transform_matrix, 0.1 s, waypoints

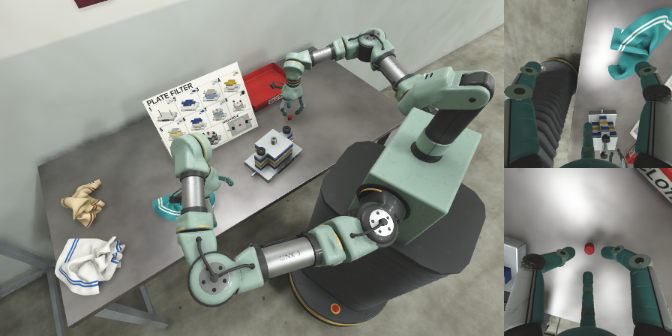R 557 -245 60, 0 0 -100, -24 -97 0, 46, tips 0 -31 147, 27 16 147, -27 15 147. L 448 361 210, 0 0 -100, 93 38 0, 142, tips 0 82 147, 71 -41 147, -71 -41 147. Base. Camera 83 548 913, 39 -41 -82, -77 -63 -5
right matrix: 0.971 -0.240 -0.001 0.557 -0.240 -0.971 0.002 -0.245 -0.002 -0.002 -1.000 0.060; gripper: 0.046; thumb: 0.000 -0.031 0.147; index: 0.027 0.016 0.147; middle: -0.027 0.015 0.147
left matrix: -0.378 0.926 0.000 0.448 0.926 0.378 -0.002 0.361 -0.002 0.000 -1.000 0.210; gripper: 0.142; thumb: 0.000 0.082 0.147; index: 0.071 -0.041 0.147; middle: -0.071 -0.041 0.147
base: 0.000 0.000 0.000

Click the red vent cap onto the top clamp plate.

right matrix: 0.971 -0.240 0.003 0.557 -0.240 -0.971 0.001 -0.247 0.002 -0.002 -1.000 0.046; gripper: 0.047; middle: -0.027 0.016 0.147
left matrix: -0.389 0.921 0.003 0.448 0.921 0.389 -0.005 0.361 -0.006 0.001 -1.000 0.210
